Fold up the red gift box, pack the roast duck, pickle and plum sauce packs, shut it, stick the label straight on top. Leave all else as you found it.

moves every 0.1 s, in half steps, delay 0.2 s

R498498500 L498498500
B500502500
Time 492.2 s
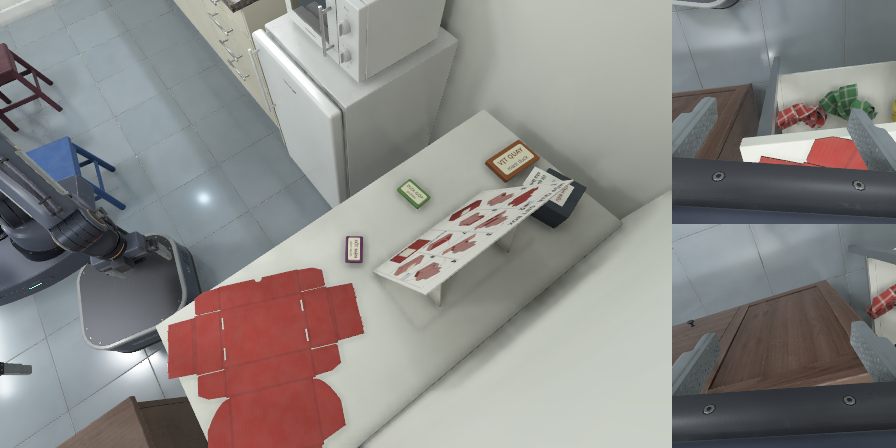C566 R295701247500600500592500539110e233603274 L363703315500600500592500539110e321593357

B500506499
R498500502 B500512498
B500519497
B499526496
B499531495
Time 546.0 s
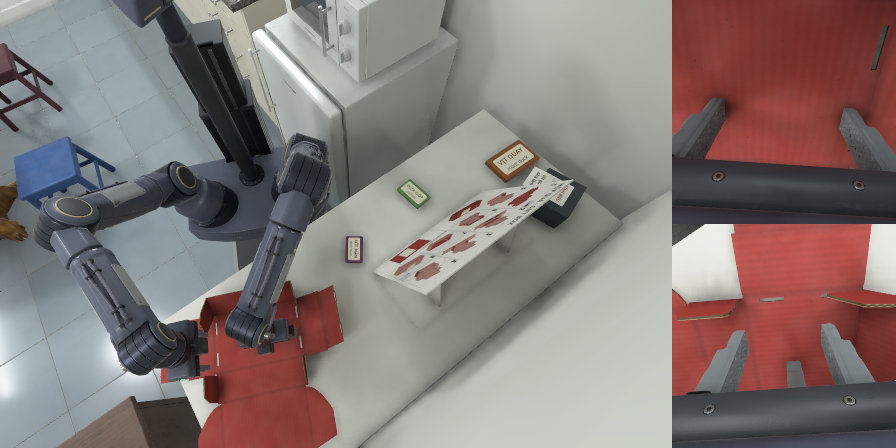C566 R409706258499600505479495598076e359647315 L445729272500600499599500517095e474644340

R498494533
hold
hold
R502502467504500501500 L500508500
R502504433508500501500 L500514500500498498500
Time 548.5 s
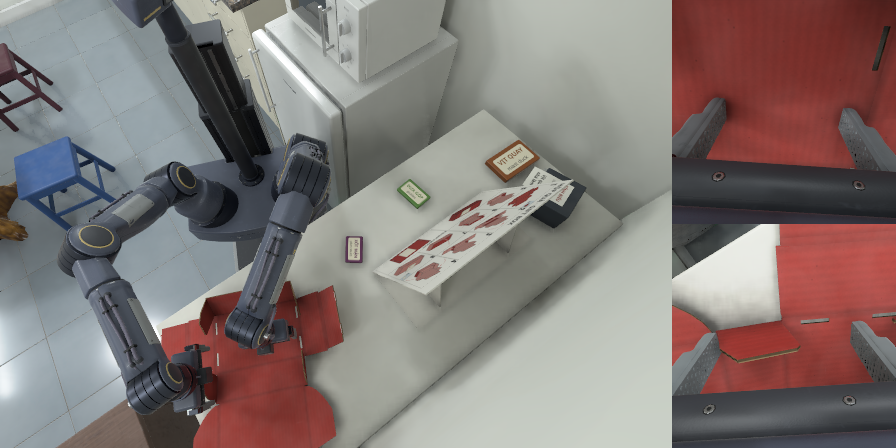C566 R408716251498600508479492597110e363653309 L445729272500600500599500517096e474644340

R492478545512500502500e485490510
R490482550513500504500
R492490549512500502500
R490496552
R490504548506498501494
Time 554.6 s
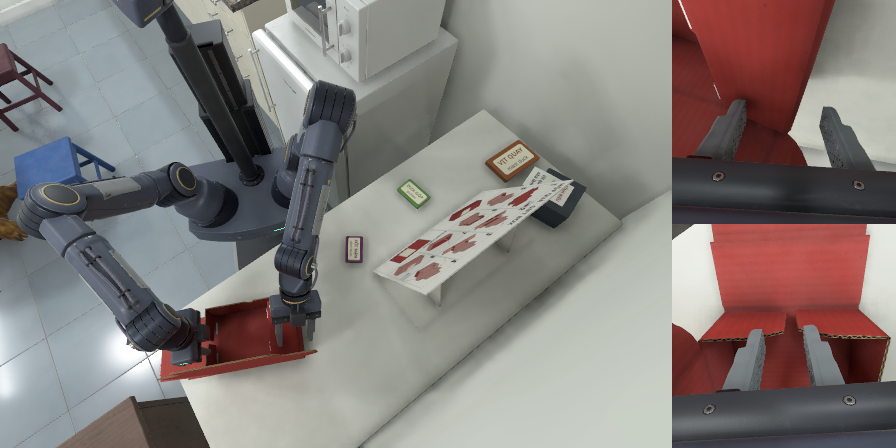C566 R406714268501600496479504598032e350640324 L459712269491579440595524518062e486628369

L494510501503500479500e476500485
L494512501504500481497e478502483
R498518502 L498518500503500479500
L502528502503500479490
L506534503502500488500
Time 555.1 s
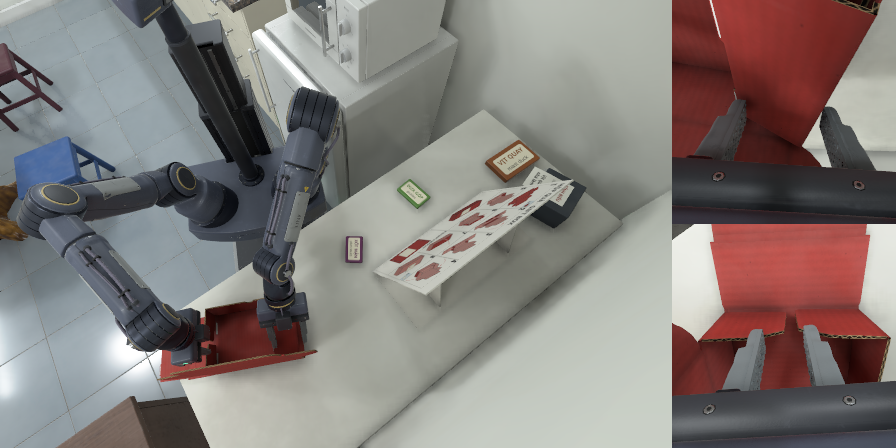C566 R406714268501600496479504598032e350640324 L458716268506581442598506518062e478628365

L510536503501500496482
L510528503
L510522503500500500489
L510516503
L510506503500500498488
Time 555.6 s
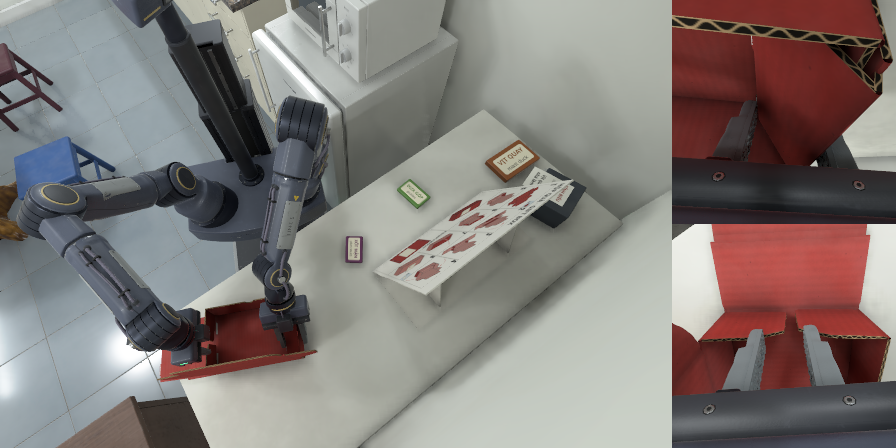C566 R406714268501600496479505598032e350640324 L460724269510582443598501518034e474629361

L512502502
L508500503502500500490
L510500503502498500490
L506498501500498500492
L506498501
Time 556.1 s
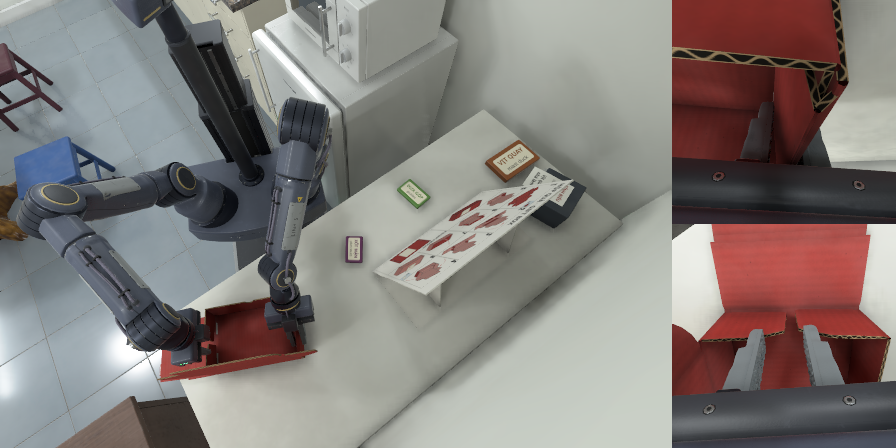C566 R406714268501600495478505598032e350640324 L462725269510582444598500518016e475629361

hold
hold
L502496502500500498497
hold
hold
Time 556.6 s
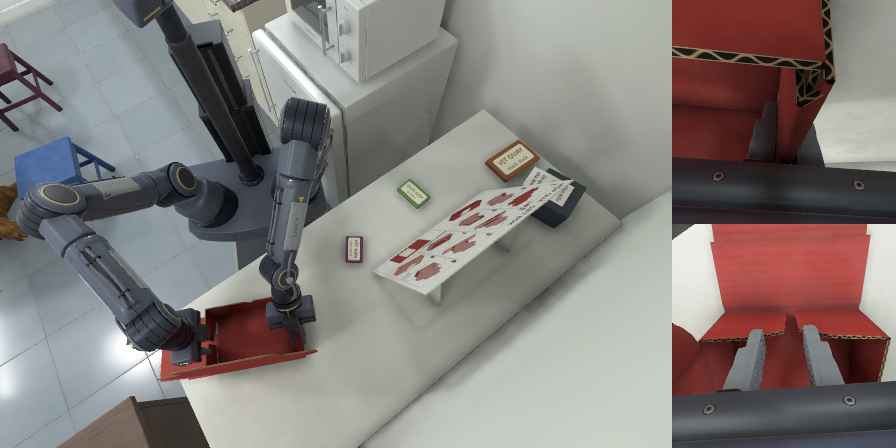C566 R406714268501600495478505598032e350640324 L462724269510582444598500517009e476629362

hold
hold
hold
hold
hold
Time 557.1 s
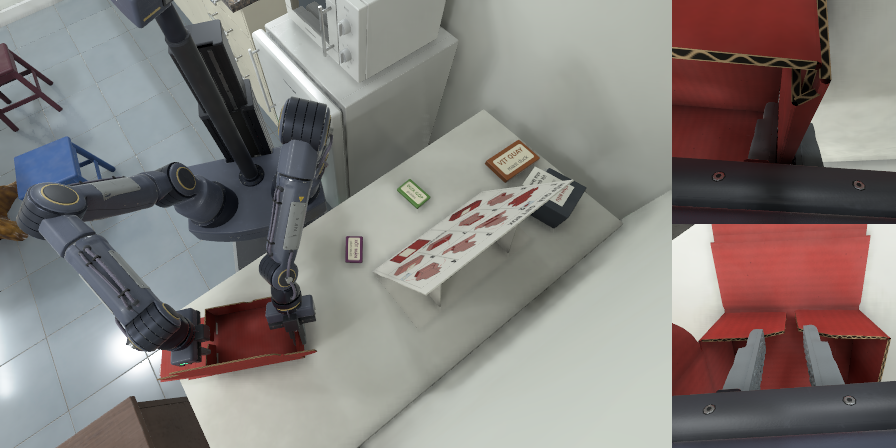C566 R406714268501600495478505598032e350640324 L462724269510582444598500517009e476629362

hold
L500506500496500501500
L500514500494504501500
L500516502
L500522502
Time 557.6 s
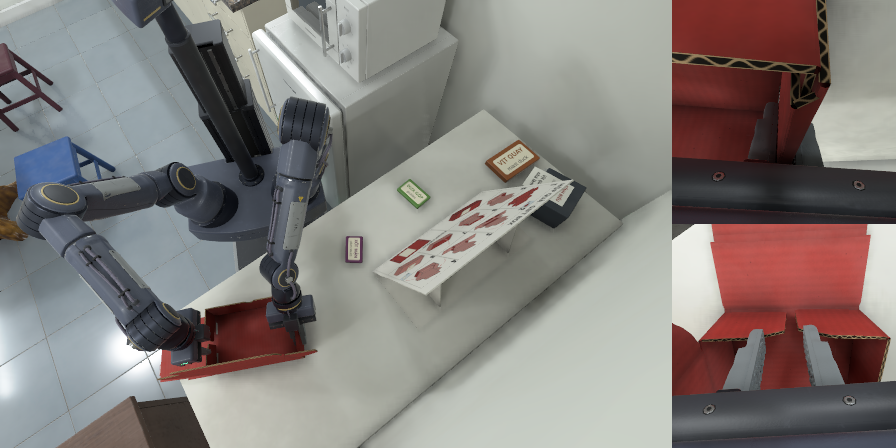C566 R406714268501600495478505598032e350640324 L462725269510581442599500516009e475629362

L500526502
L500528502
L500532502
L500534502
L500536502502502500503
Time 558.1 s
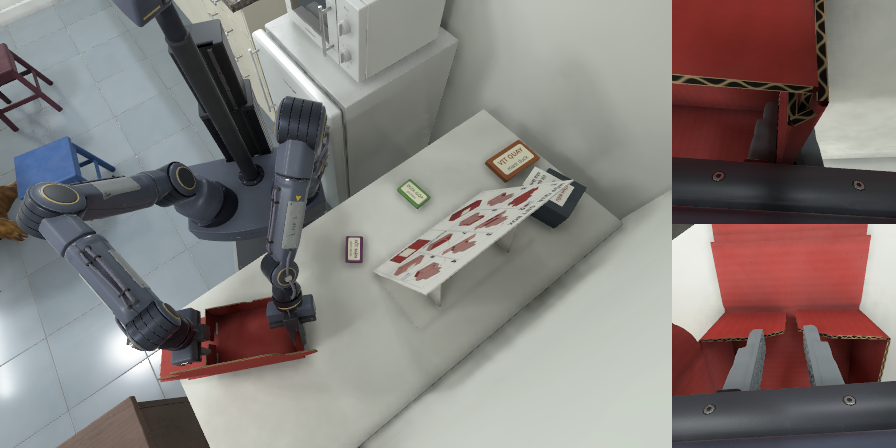C566 R406714268501600495478505598032e350640324 L463725269510580441599500517009e474629362

L500538502502502502497
L500538502
L500538502
L500538502500502500507
hold
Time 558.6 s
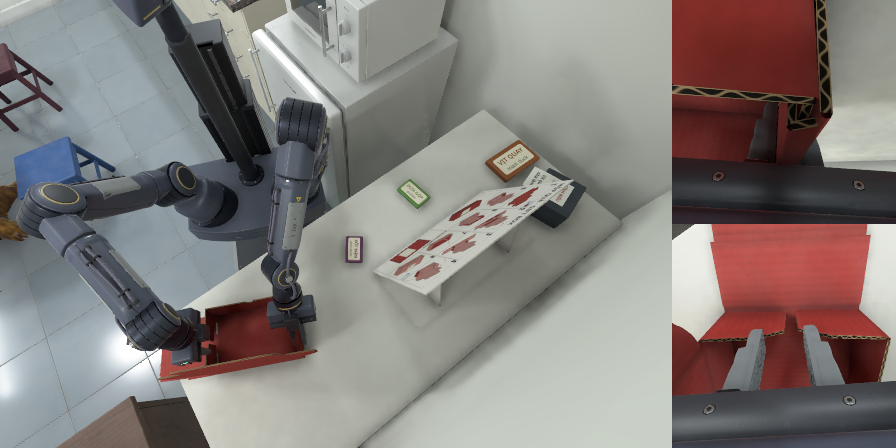C566 R406714268501600495478505598032e350640324 L463726269510581442599500517009e474629361

L500526502
L501516504
L500512502
hold
hold
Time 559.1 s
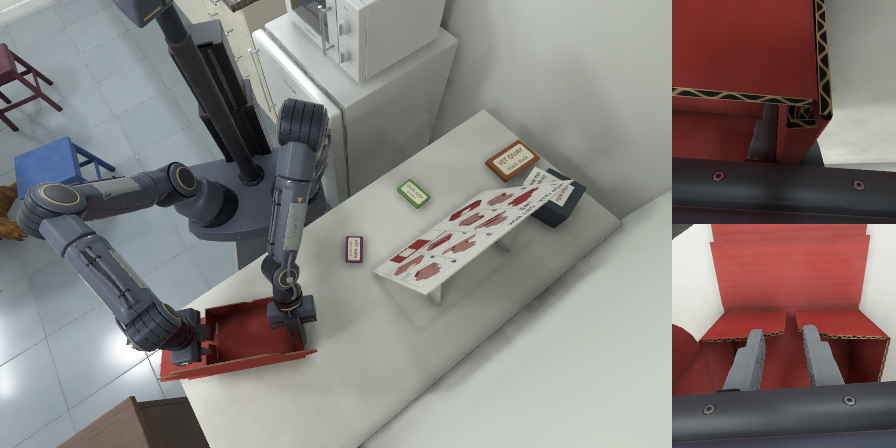C566 R406714268501600496478505598032e350640324 L462726269510581442599500517010e475629361

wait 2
L500510502
L500508502
L500512502
L500518502
L500522502
L500526502
L500530502
L500532502
L500536502
L500538502
hold
L500534500
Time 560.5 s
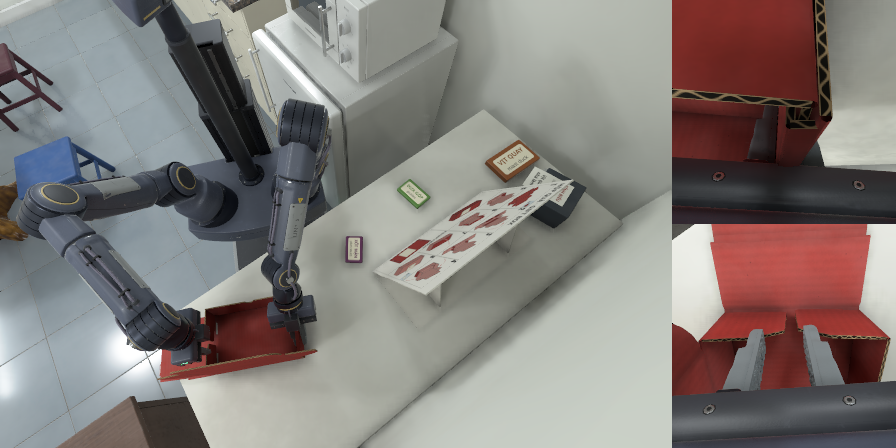C566 R406714268501600495478505598032e350640324 L462727270509582444599500517010e475629360

L500522500
L500510502
L500506502
hold
hold
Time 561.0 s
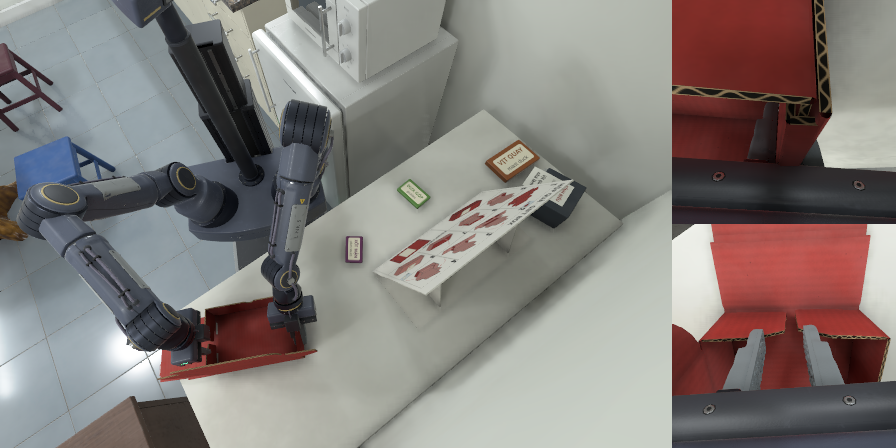C566 R406714268501600496478505598032e350640324 L462727270509583445599500517010e476630361

R496478502504504501528
R492444501504510499500
R488450502502522498500
R484482502502534500500
R482504500502538500500 L502508500
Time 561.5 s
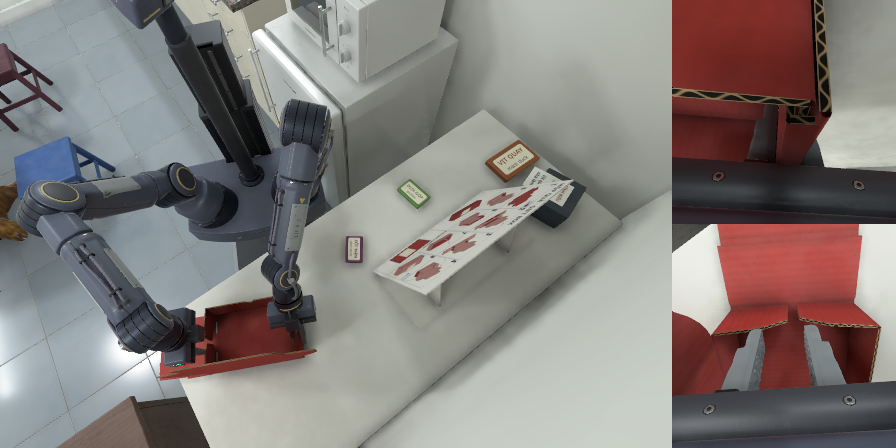C566 R404707268501600497487503599039e350638326 L462727270509582444599500516010e476629361

R482506498502538498500
R482506500502538498500 L502508500494500499500
R482506500502538500500
R482506500502538500500
R480506499502538498500
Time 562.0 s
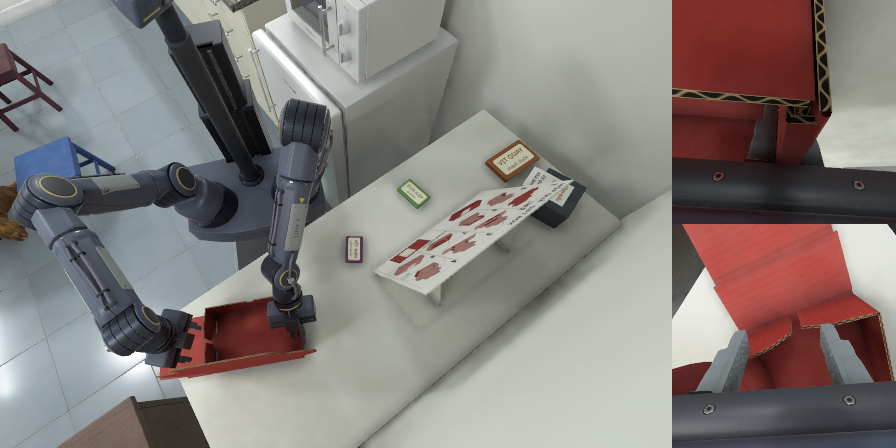C566 R399708268501600499522501597060e349637328 L462727270509583444599500516009e476629361

R482506498502538498500
R482506500502538498500
R482506500502538500500
R480506501502538500500
R482506500502536498500
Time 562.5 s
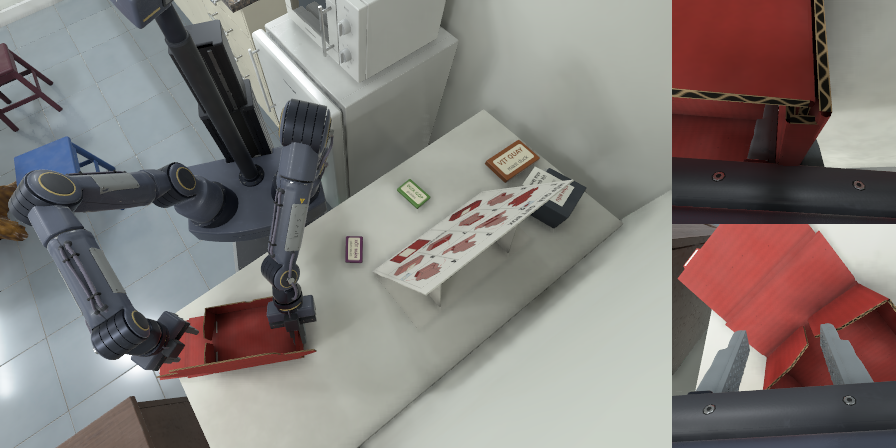C566 R394710267502600500555499583060e348636330 L462727270509583444599500516009e476629361

R482506498502538498500
R482504498502538500500
R482504500502538500500
R482506500502536498500
R482506498502538498500e490502501
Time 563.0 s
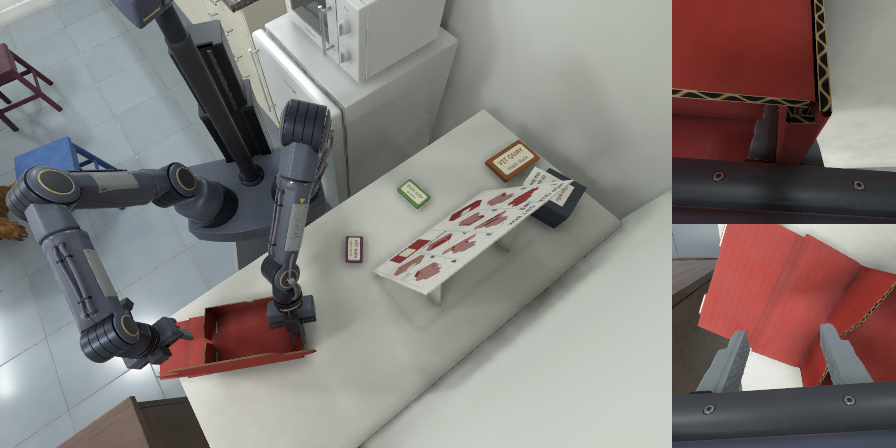C566 R389711266504600501581496559060e347635331 L462727270508583444599500516009e476629361

R482506500502538498500
R482506500502538498500
R476514499504536498500
R469526496504534498500
R459550495501524494500
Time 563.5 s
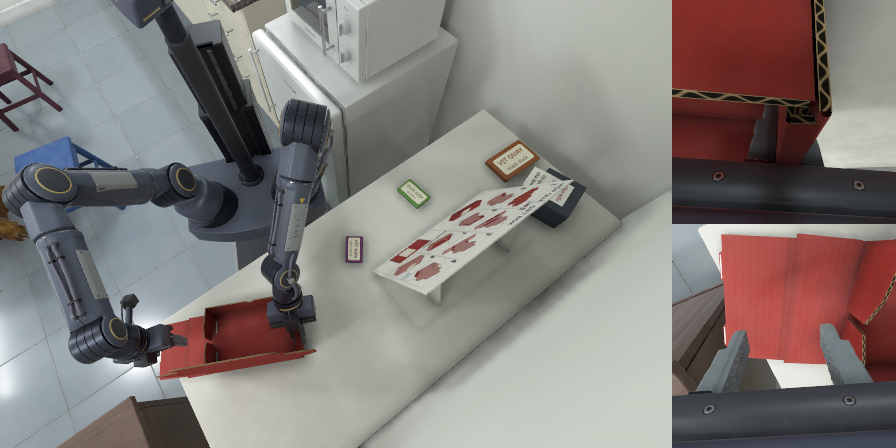C566 R384714266506600501596493527060e345635332 L462727270508583444599500516009e476629361

R459566497501510492500
R472566500501504496500
R492554501
R502528502
hold
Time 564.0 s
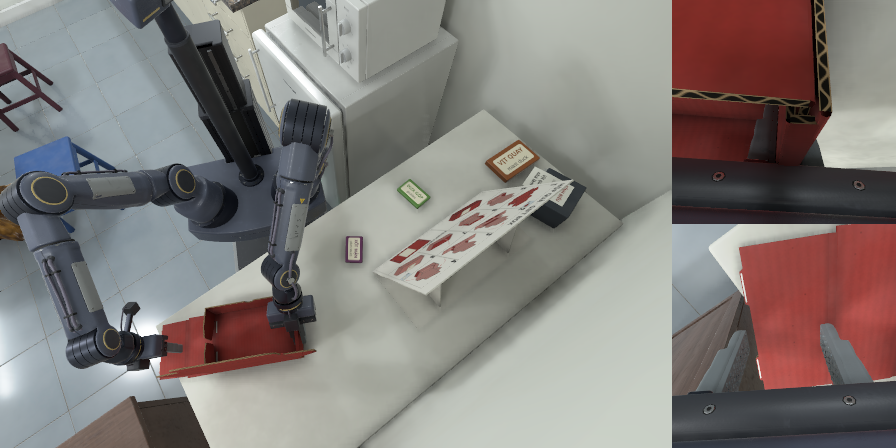C566 R376729264511599502598489515060e342638329 L462727270508583444599500516009e476629361

hold
R511500505
R519502510500502500500
R519502508
R513500506
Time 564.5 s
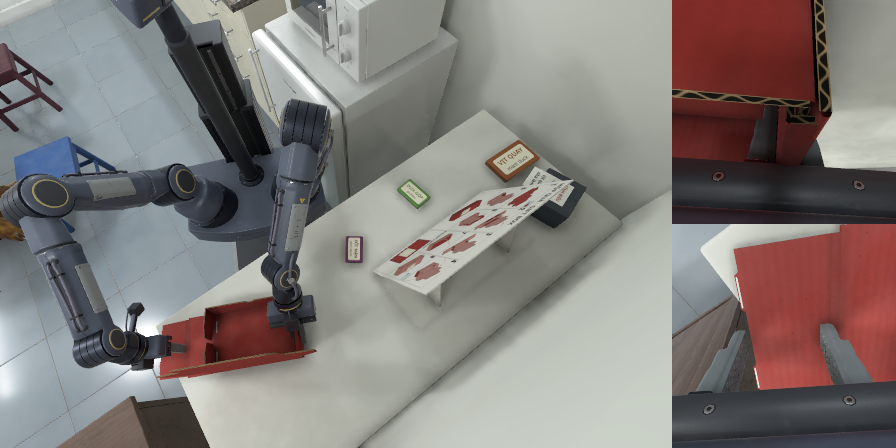C566 R377730265511599502598489514060e343638329 L462727270508583444599500516010e476629361

R513494504500500500500
R513486504500500502500
R515474504
R517464504500500502500
R525460507
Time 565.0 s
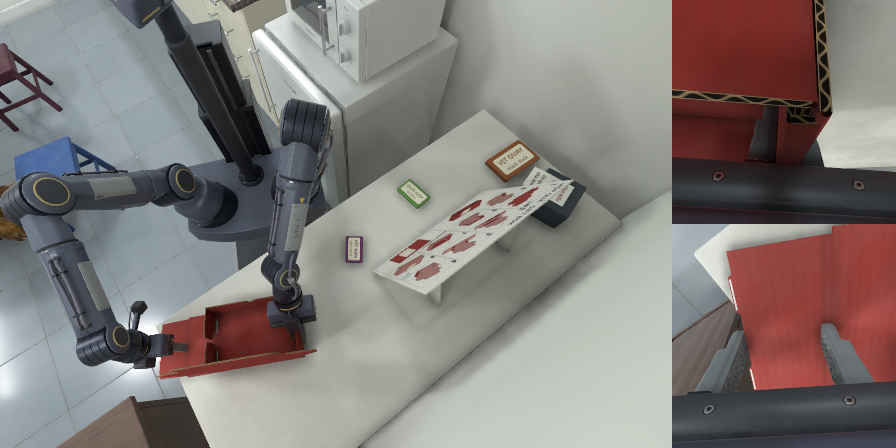C566 R378728265509600502599491514061e344637330 L462727270509583444599500516010e476629361

R535456508500498500493
R541460507499500496500
R547468508501500490481
R537494507503498477500
R523516505506498465475
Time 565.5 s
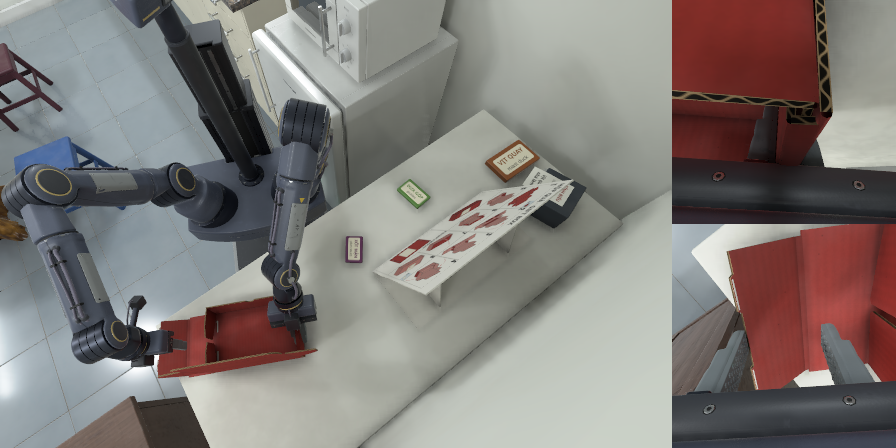C566 R384717266508600501599492514054e346635332 L463727270509583444599500516010e476629361

R504524501505500461500
R496522501505500461487
R492518501505500461500
R494512501503502463500
R506486501501502478500
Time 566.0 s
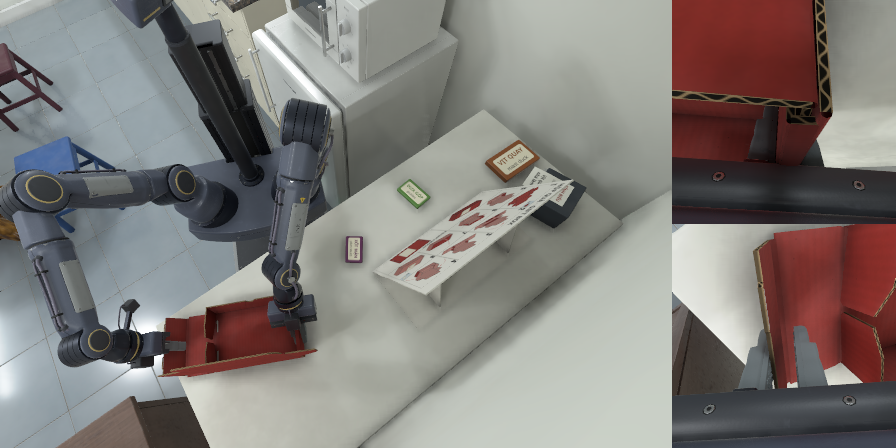C566 R385723267541591507590459513016e337639331 L462727270509583444599500516010e476629361

R523460503501500496500
R541440507498498516500
R552434510496500529503
R554442509496500529500
R547458508497500521500
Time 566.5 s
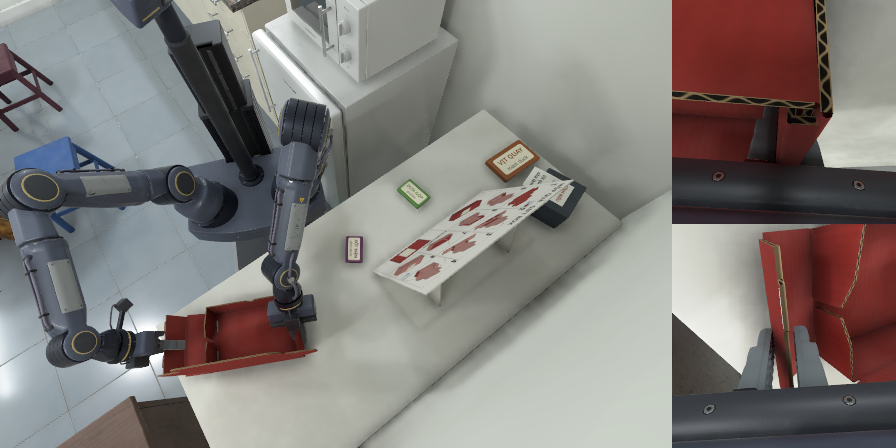C566 R392712267539592506591460513016e340636333 L462727270509582444599500516010e476629361

R545464506496500519500
R533464506498500518504
R490456499500500512500
R443452493499500508500
R414466491496502517500
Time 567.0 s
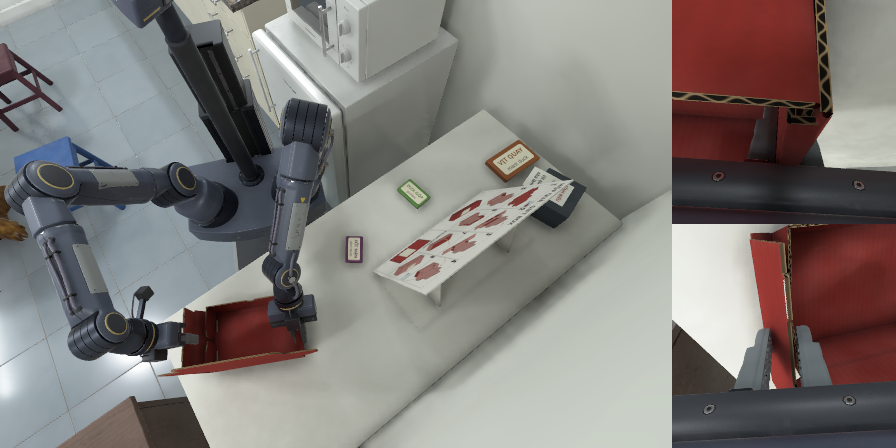C566 R399702268523597504596477514020e347634334 L462727270508582444599501515010e476629361

R406484490495500527500
R404502488496500529500e489502505
R404520488497500527500e486504502
R420544490498500516500
R439564494499500508500
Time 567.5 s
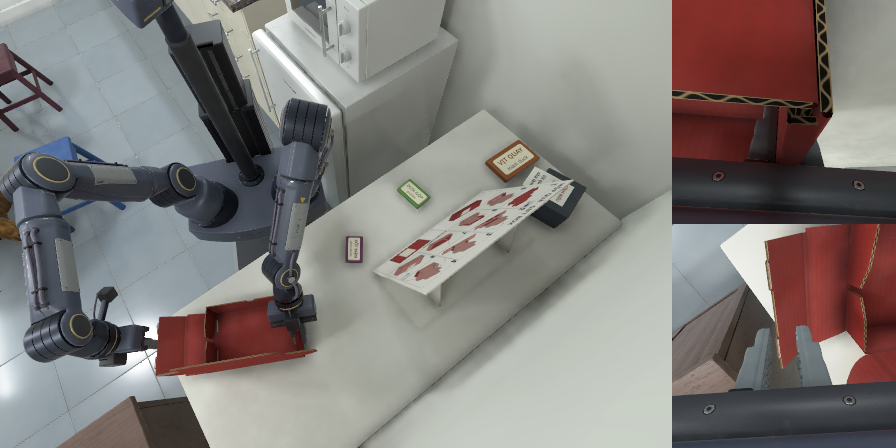C566 R375699265503600501599497514020e344633337 L462727270509582444599500515010e476629361

R469582498
R494584501
R504554501
hold
hold
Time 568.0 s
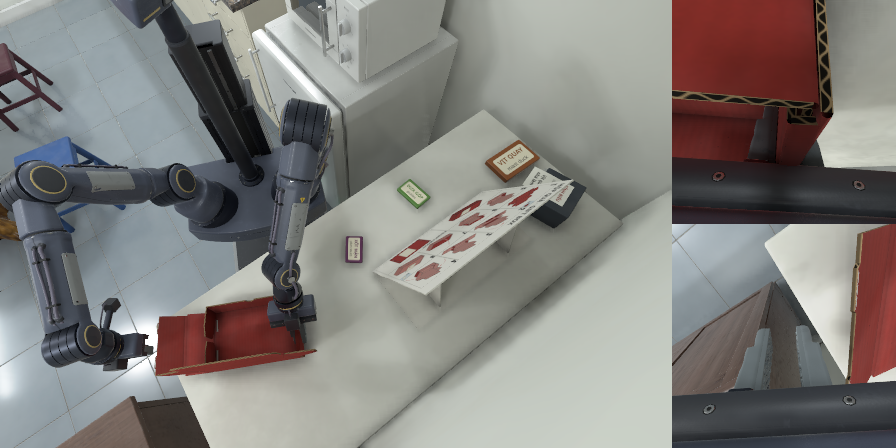C566 R367718264499600500599500514020e342635334 L462727270508582444599500515010e476629361

R500498502
hold
hold
hold
R502498502
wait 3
R523484505494500499500
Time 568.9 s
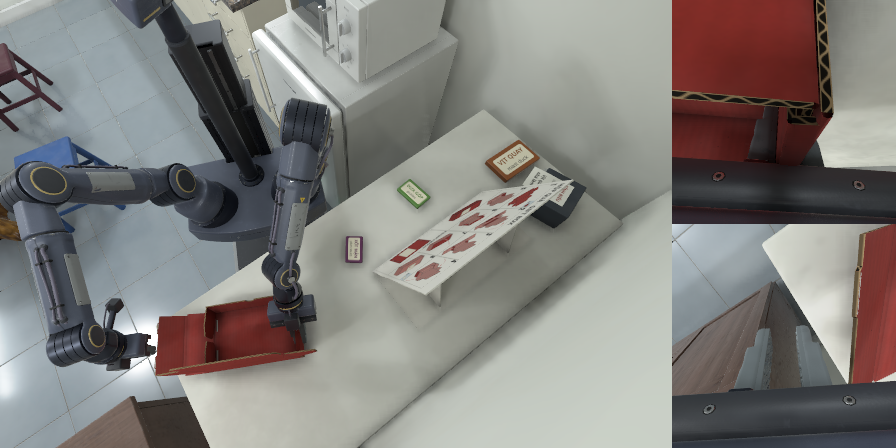C566 R367718264499600500599501514020e342635334 L462727270508582444599500515010e476629361

R547468506488500498500
R558458499479500497500
R559456490475500497500
R563458488471500496500
R565464492469500496503
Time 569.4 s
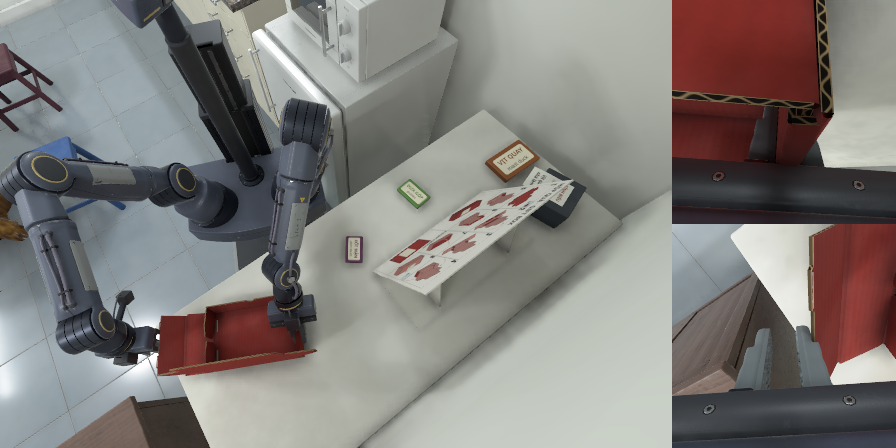C566 R378710263502599487599500514020e344632339 L462727270509582444599500515010e476629361

R566468496467500496500
R566474498467500494515
R562486496469500492500
R556496497472500487519
R544506498479502478500
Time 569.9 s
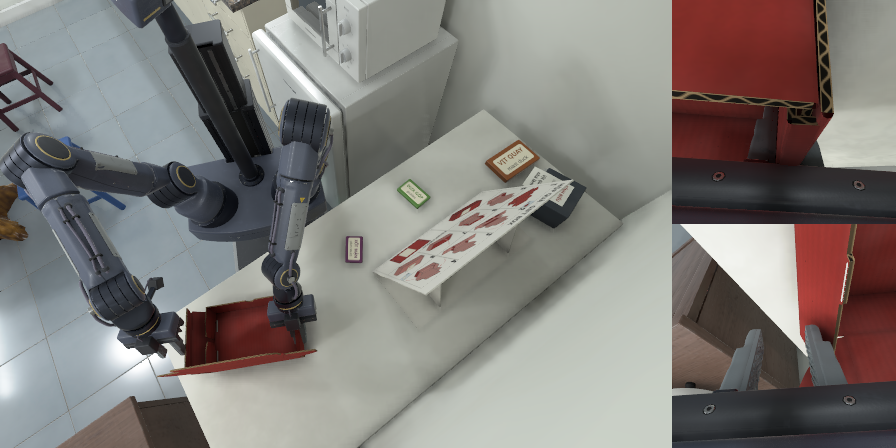C566 R395703262506591459599499514035e346628346 L462727270509582444599500516010e476629361

R530514498485502474515
R516526498489502473500
R506530497493502477503
R504532499497500480500
R508528501500500484496
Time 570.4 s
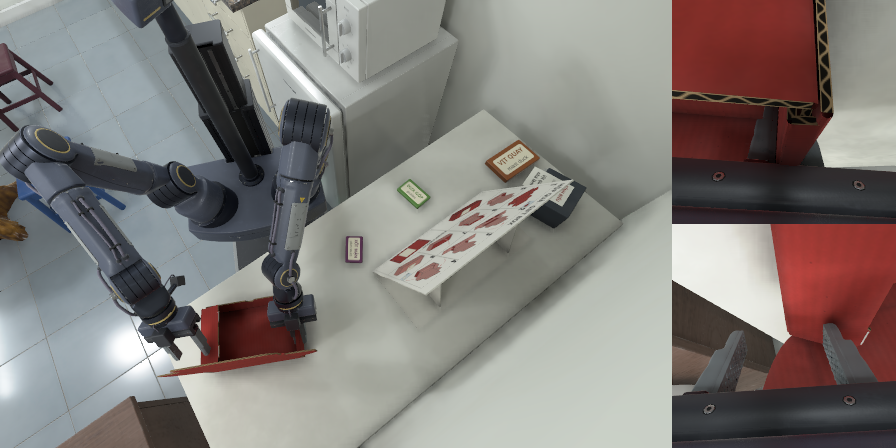C566 R403707261525581446597479513067e345627348 L462727270509582444599500516010e476629361

R519520504503500490500
R527512505502500498495
R531508506499500508500
R531508506498500516500
R523508505498500518500
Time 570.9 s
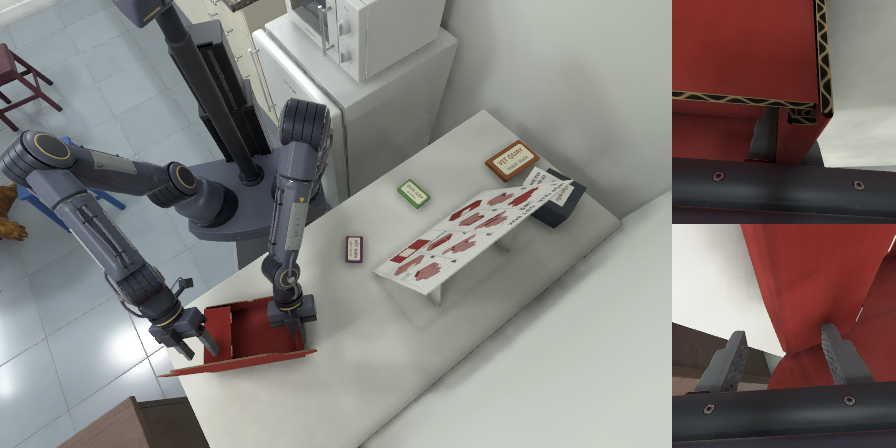C566 R408712261530579446595473513062e347628346 L462727270509582444599500516010e476629361

R512510502499500520500
R504510501497500521500
R504512501497500521497
R502520502499500520500
R498528500499500520490e524506479
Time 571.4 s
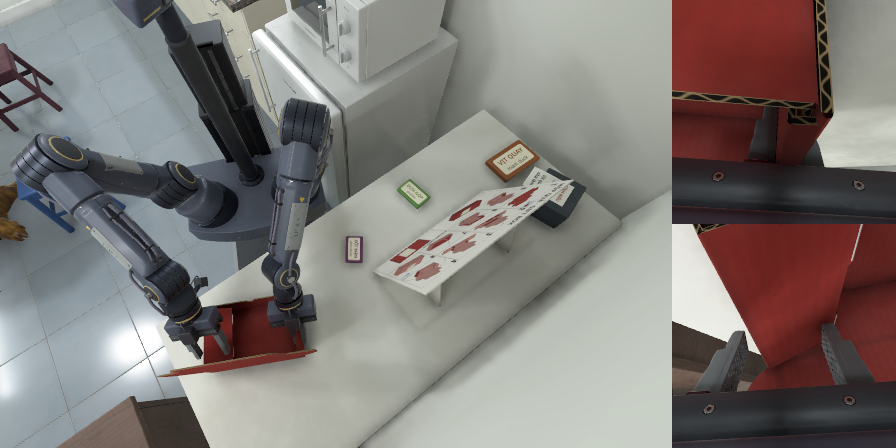C566 R412715262516581444599490514062e355628343 L462727270509582444599500516010e476629361

R492532501498500514500
R490536501499500506492
R490530501
R490522499500500500489
R490512499
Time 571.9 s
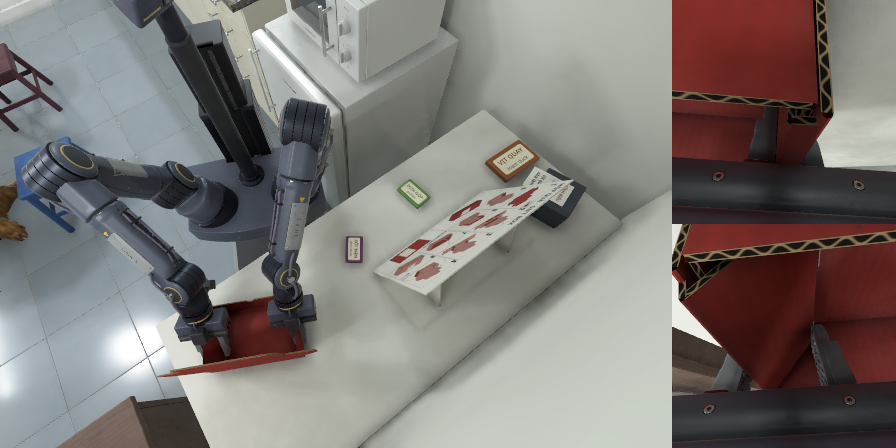C566 R410723262507582443599500514044e359629339 L462727270509582444599500516010e476629361

R490506499500500500490
R488502500500500500487
R490502499500500500490
R490500499500502502490
R490500499500502502491
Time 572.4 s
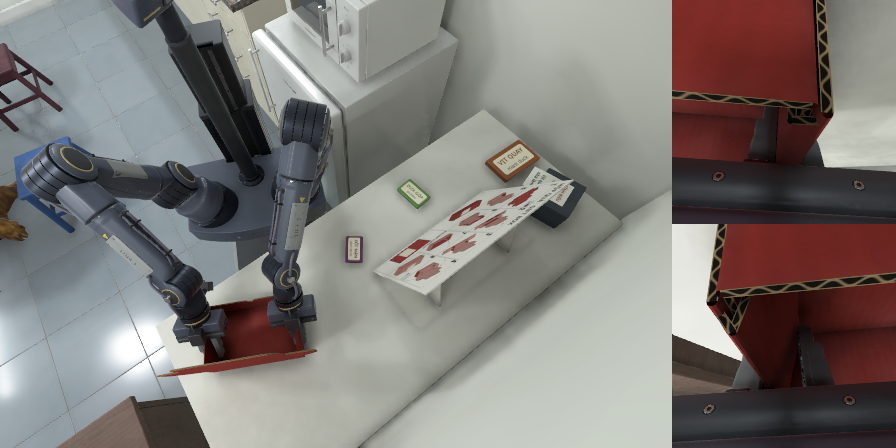C566 R408724262509582443599500515018e358629339 L462727270509582444599500515010e476629361

hold
hold
R496498501500502502496
hold
R498498500
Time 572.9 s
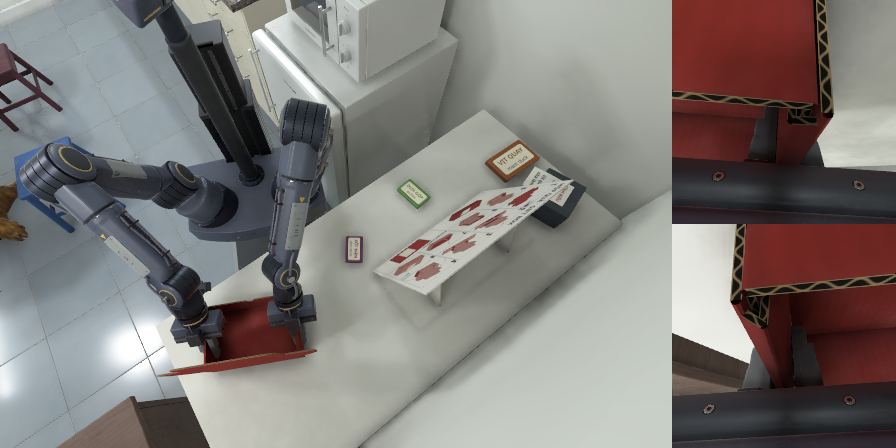C566 R407724262508582444599500514010e358629339 L462727270508582444599500515010e476629361

hold
hold
hold
hold
hold
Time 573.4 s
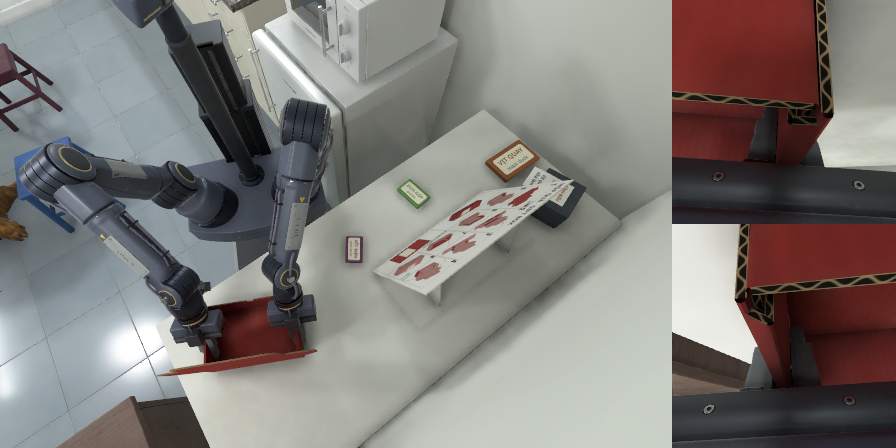C566 R407724262508582444599500514009e358629339 L462727270508582444599500515010e476629361

hold
hold
R500498500498500500496
R500498500498500500508
hold
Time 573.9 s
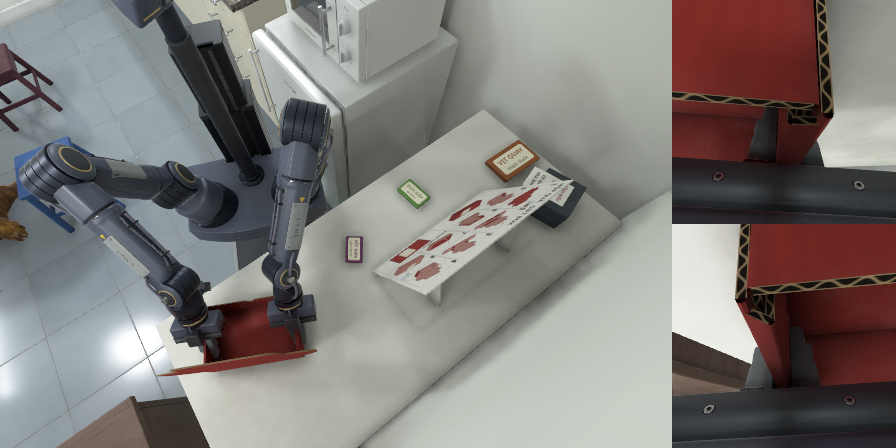C566 R407724261508582444599500514009e358629339 L462727270508582444599500515010e476629361

hold
R500506500496502499500
R500514500
R500516500
R500520502
R500522502
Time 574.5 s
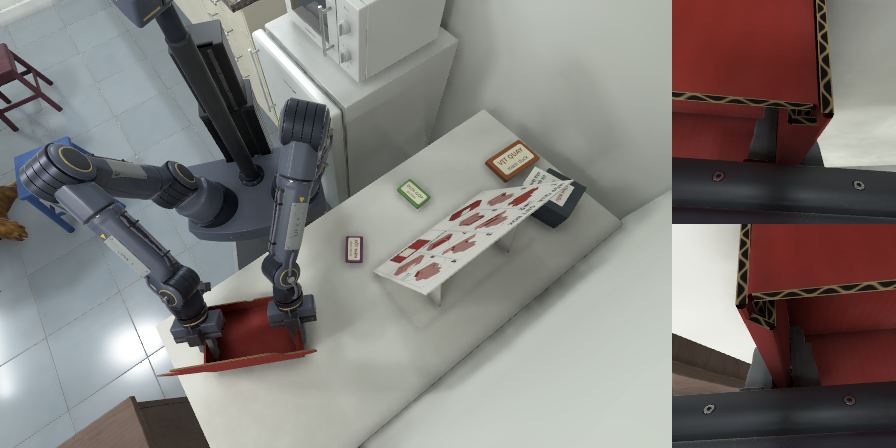C566 R407725261508581442599500514009e359629339 L462726270509582444599500515010e476629361

R500524502
R500526502500500500500
R500528502
R500530502
R500530500
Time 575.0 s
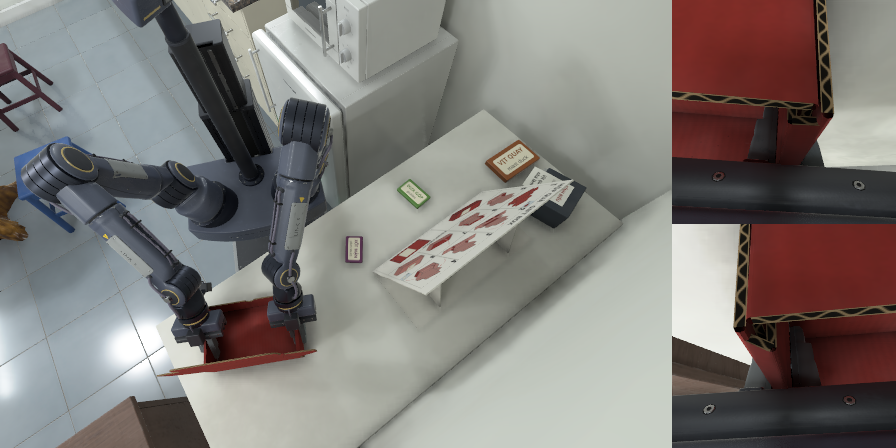C566 R407726261508581443599500514009e359629338 L462726270509582444599500515010e476629361

R500530500
R500530498
R500532498
hold
R500520500
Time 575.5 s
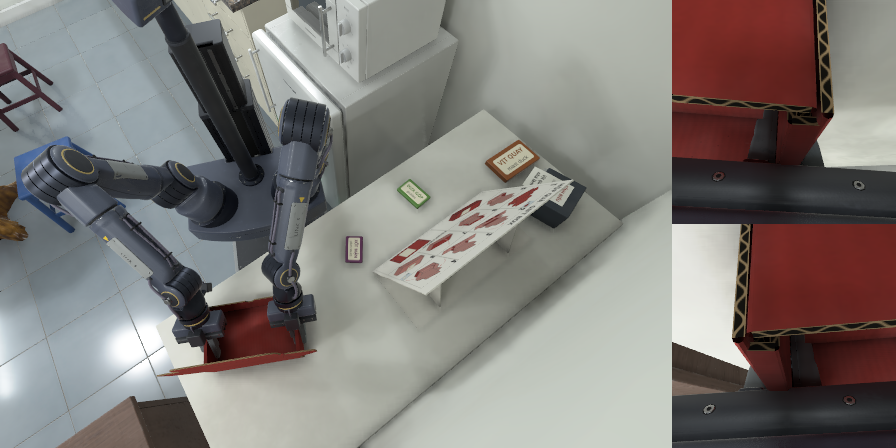C566 R407727262508583444599499514010e359630337 L462726270509582444599500515010e476629361

R500508500
R500506500
R500504500
hold
hold
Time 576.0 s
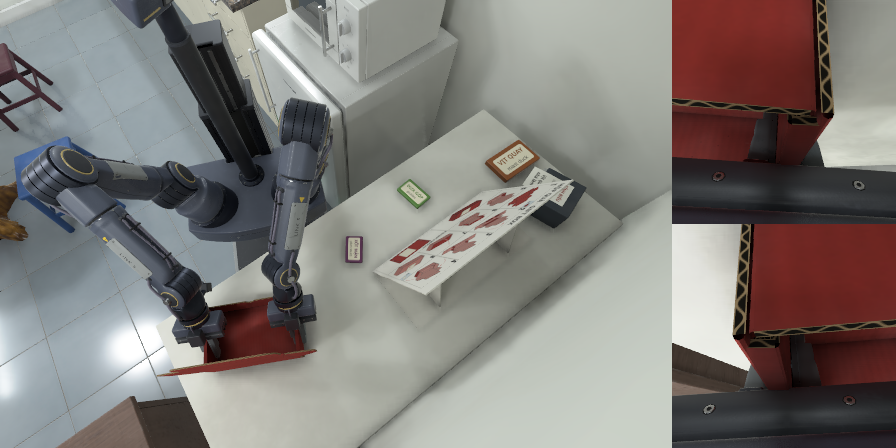C566 R407727262508583445599500515010e359630338 L462726270509582443599500515010e476629361

hold
R500502500
R500506500
R500512500
R500516500
R500520500
R500524500
R500528500
R500532500
R500534500
R498536500
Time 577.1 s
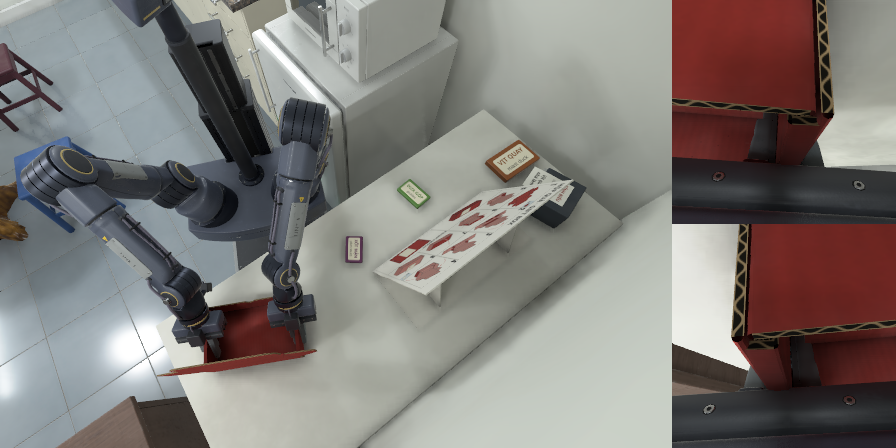C566 R407727262509583444599499514010e358630337 L462726270509582443599500515010e476629361

R498534500
R498520502
R498508502
R500506502
R500504502
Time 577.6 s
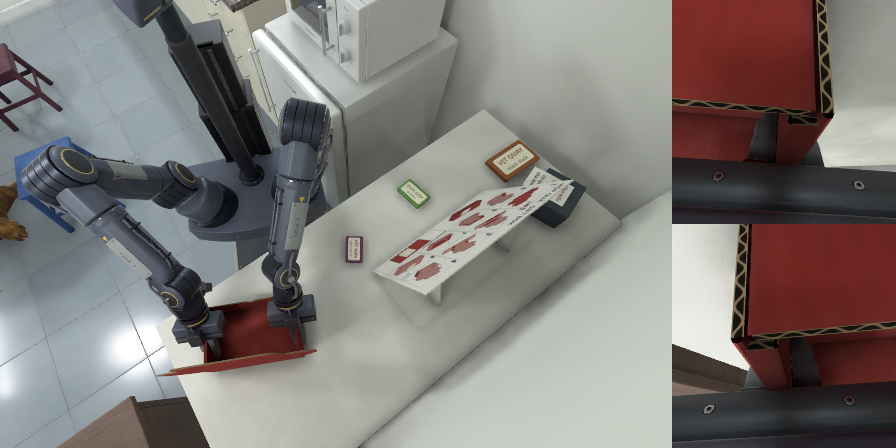C566 R407727262508583445599500514010e359630338 L462726270509582443599500515010e476629362

hold
hold
R500504500492500499515 L502508498496500499515
hold
hold
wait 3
